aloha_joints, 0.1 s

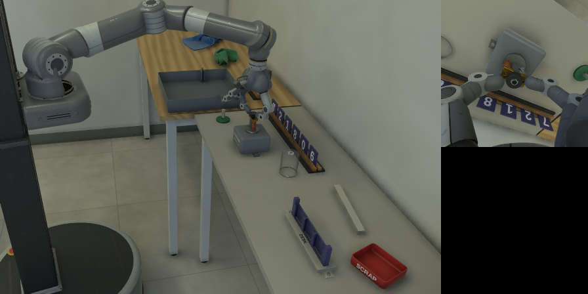R joints -19 77 -84 75 42 106 168, 690 -208 130, 0 0 -100, -25 97 0, 31, tips 0 -28 158, 30 125 157, 0 26 160, -30 125 156. Torso joints 745. Base. Camera -16 -1429 829, 37 77 -51, 91 -41 4
[-0.337, 1.341, -1.458, 1.303, 0.734, 1.850, 2.924, 0.20, 0.000, -0.028, 0.158, 0.030, 0.125, 0.157, 0.000, 0.026, 0.160, -0.030, 0.125, 0.156, 0.745, 0.000, 0.000, 0.000]

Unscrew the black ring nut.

[-0.341, 1.380, -1.508, 1.304, 0.760, 1.901, 3.007, 0.20, 0.000, -0.027, 0.158, 0.030, 0.124, 0.158, 0.000, 0.026, 0.160, -0.030, 0.126, 0.156, 0.745, 0.000, 0.000, 0.000]
